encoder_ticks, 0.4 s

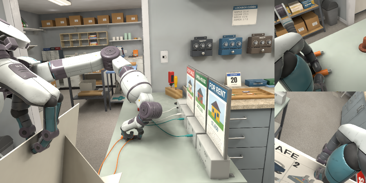R joints 1 85 63 128 87 -99 42, 490 -472 330, -13 1 -99, 98 -17 -13, 0, tips 21 44 152, 29 60 153, 4 62 153. L joints 131 19 -126 88 -57 96 54, 646 129 -1, 5 31 -95, 98 -17 -1, 0, tips 24 -44 133, 27 -69 135, 9 -55 85. Torso joints 402. Base. Camera 707 -830 517, -2 97 -25, 100 1 -5
2061,3017,2770,3506,3037,922,2524,0,21,44,152,29,60,153,4,62,153,3543,2266,614,3055,1395,3135,2658,0,24,-44,133,27,-69,135,9,-55,85,402,0,0,2048

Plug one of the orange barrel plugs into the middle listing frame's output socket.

2061,3018,2770,3505,3038,922,2524,0,22,73,140,29,41,143,6,53,148,3580,2273,626,3088,1348,3156,2582,0,26,-52,129,29,-61,131,9,-55,80,402,0,0,2048
